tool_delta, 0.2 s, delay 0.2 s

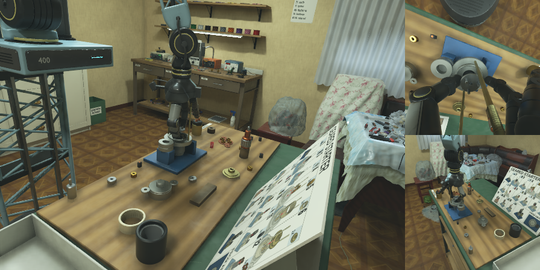R -49 308 777, 2 100 6, 22 -6 97, 49, tips 0 -34 173, 30 123 159, 0 38 178, -30 123 159. Base. Camera 426, 4 38 92, 100 -10 0

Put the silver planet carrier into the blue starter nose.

R500495499500500500525t500473505i500502498m500498500r500502498 B500500500
